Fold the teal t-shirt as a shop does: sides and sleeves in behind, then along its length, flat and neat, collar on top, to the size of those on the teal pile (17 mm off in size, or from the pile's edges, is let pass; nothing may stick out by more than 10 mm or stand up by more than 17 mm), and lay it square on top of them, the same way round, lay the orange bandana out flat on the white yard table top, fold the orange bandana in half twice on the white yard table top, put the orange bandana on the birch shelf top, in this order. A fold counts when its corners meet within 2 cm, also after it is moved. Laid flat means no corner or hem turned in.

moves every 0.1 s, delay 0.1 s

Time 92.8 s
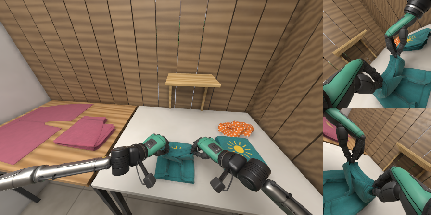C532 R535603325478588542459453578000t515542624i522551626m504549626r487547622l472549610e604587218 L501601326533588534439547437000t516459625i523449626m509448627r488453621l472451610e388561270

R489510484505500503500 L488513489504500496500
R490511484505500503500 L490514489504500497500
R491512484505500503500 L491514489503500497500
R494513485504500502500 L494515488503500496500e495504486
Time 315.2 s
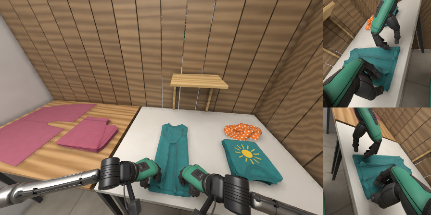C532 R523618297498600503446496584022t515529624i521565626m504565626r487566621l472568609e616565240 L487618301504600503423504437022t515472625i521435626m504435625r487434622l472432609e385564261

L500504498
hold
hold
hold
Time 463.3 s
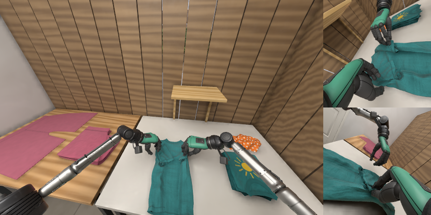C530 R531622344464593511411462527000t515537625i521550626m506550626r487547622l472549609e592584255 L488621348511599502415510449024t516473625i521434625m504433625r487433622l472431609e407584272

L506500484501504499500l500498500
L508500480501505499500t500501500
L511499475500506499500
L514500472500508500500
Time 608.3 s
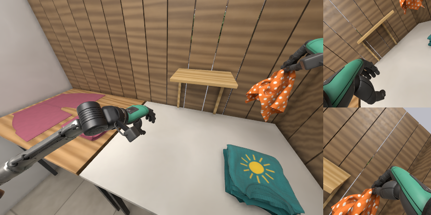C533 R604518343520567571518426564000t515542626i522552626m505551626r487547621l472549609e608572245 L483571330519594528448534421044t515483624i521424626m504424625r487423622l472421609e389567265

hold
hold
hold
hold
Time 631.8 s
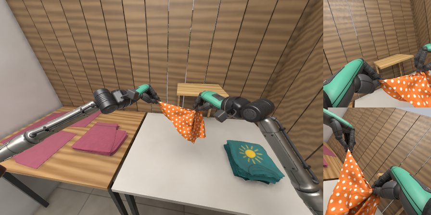C530 R538557354472581552466441573000t514542626i522552626m505551626r487547621l472549609e592585254 L493549359561571535479558421000t513453623i522450626m504455624r487453622l472451609e390555278

R493512501498498503500 L505485498503499500500
R492511501498498503500 L506485498504499500500
R491509501498498503500 L506485499504499500500
R491509501498498503500 L506486499503499500500
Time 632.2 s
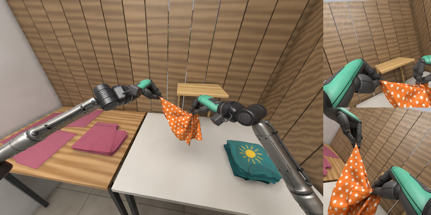C530 R535562355467581549466442574000t514542626i522552626m505551626r487547621l472549609e591587253 L495543359561569539480561424000t513453623i522450626m504455624r487453622l472451609e392555280

R490509502498498503500 L506486498503499500500
R489508502499498503500 L506486498503499500500
R489507501499498503500 L507486498503499500500
R489507501499498503500 L508487498503499500500
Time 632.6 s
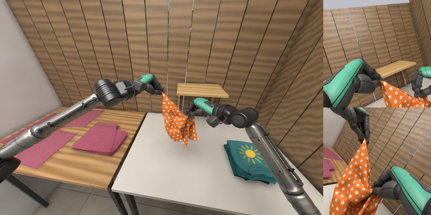C530 R530565355463580546466442574000t514542626i522552626m505551626r487547621l472549609e589588253 L498537358560567543481564426000t513453623i522450626m504455624r487453622l472451609e394555282

R489506501498498503500 L507488498503499500500
R490505501499498503500 L506490499503500500500
R492503501499499502500 L504492499502500500500e503496504
R494502500 L503494499
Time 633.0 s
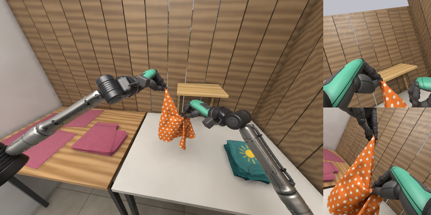C530 R526568356458580544466442574000t514542626i522552626m505551626r487547621l472549609e586589254 L500533358560565546482567428000t513453623i522450625m504455624r487453622l472451609e397555285

R497501500 L502496499501499500500
hold
hold
hold
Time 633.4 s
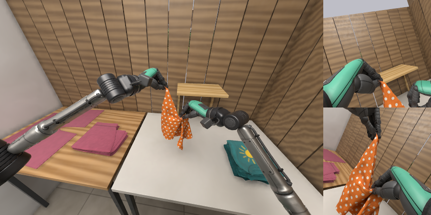C530 R525568356458580543467442574000t514542626i522552626m505551626r487547621l472549609e585590254 L501532358559565547482568429000t513453623i522450625m504455624r487453622l472451609e398554286

hold
hold
hold
hold
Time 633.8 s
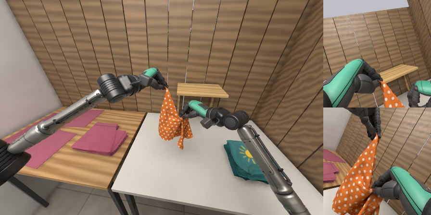C530 R525568356458580543467442574000t514542626i522552626m505551626r487547621l472549609e586590254 L501532358559565547482568429000t513453623i522450625m504455624r487453622l472451609e398555286

hold
hold
hold
R501500500499500502500t506542478i496475488m500487493r500501500l500501500
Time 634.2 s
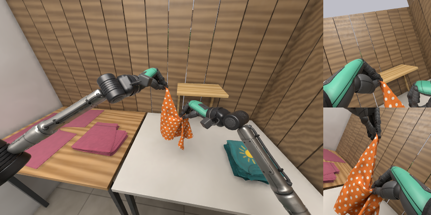C530 R525568356458580543467442574000t514542626i522552626m505551626r487547621l472549609e585590254 L501532358559565547482568429000t513453623i522450625m504455624r487453622l472451609e397555286

R501500500498501504500t504525489i498489495m499498497r499510502l498507501
R501500500497502505500t501493499i499511500m499510498r499524502l498522502
R501500500497502504500t501475500i500524500m500525501r500530501l500530500
R501500499497502504500t502473500i499524499m500521500r500521499
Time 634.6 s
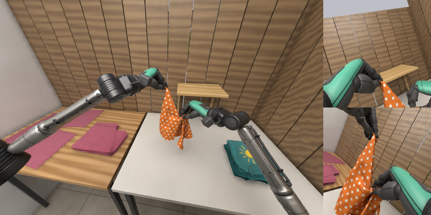C530 R525568356455579541471443577000t514542624i522557626m504557625r486563623l470563611e585590254 L501532358559565547482568429000t513453623i522450625m504455624r487453622l472451609e397555286

R501499499497502504500t500475499i499520499m500516500r501511498
R502499500497502505500t500490499i499508499m500508499r501504499l501505499
R503498500497502505500
R505498499497502504500i500499500
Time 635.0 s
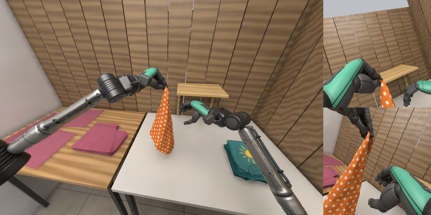C530 R526568356451578539476445580050t515514624i521580625m504578626r487579622l472581609e584591253 L501532358559565547482568429000t513453623i522450626m504455624r487453622l472451609e397554286

R508497497497502504500
R512497495497502504500e501503495
R515497494497503504500
R516496494497503504500
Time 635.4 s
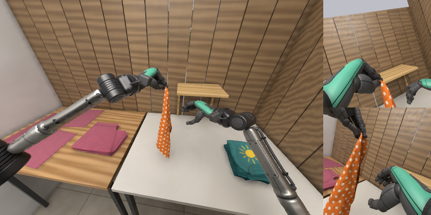C530 R529567354447576538482447583050t515514625i521579625m504580626r487579622l472582609e584592252 L501532358559565547482568429000t513453623i522450626m504455624r487453622l472451609e397554286

R516496494497502505500
R515498493497502505500
R515499493497502504500
R513501493497502504500
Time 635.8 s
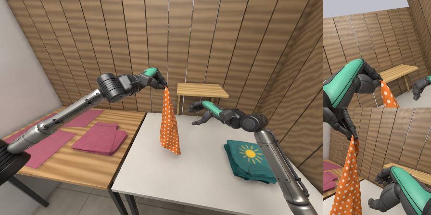C530 R535566352444574536488449585050t515514625i521579625m504580626r487579622l472582609e586592249 L501531358559565547482568429000t513453623i522450626m504455624r487453622l472451609e397554286

R512503493497502504500
R511507492497502504500
R511510490497502504500
R511514489497502505500
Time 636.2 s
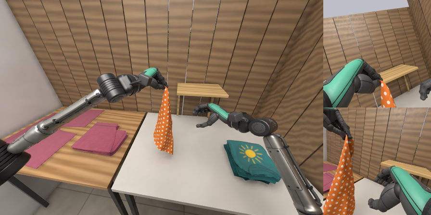C530 R540568349441573535493452588050t515514625i521579625m504580626r487579622l472582609e588593244 L501532358559565547482568429000t513453623i522450625m504455624r487453622l472451609e397554286

R511516488497502505500
R511518488497502504500
R510520487497502504500
R509522487497502504500
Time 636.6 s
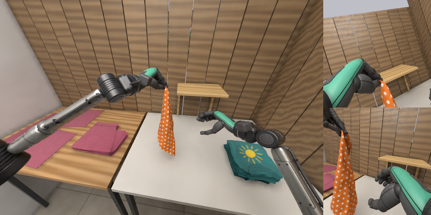C530 R544574344437570534499456590050t515514625i521579625m504580626r487579622l472582609e589596236 L501532358559565547482568429000t513453623i522450626m504455624r487453622l472451609e397554286

R508523487497502504500
R507521488497502504500
R507520489498501503500
R506517491498501502500
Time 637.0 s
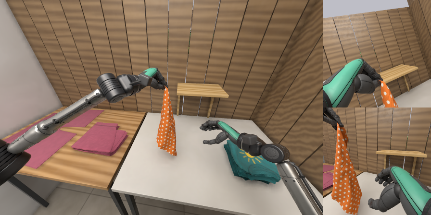C530 R547583339434568533504459591050t515514625i521579625m504580626r487579622l472582609e588598227 L501532358559565547482568429000t513453623i522450626m504455624r487453622l472451609e397554286

R505515492498501502500
R503511494
R502508495499500501500
R501505497
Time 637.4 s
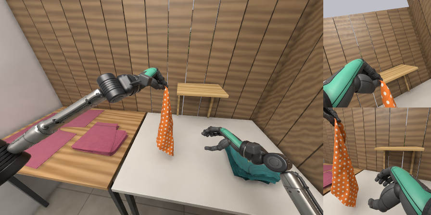C530 R549588336433567532506461592050t515514625i521579625m504580626r487579622l472582609e588599221 L501532358559565547482568429000t513453623i522450626m504455624r487453622l472451609e397554286

hold
hold
hold
hold
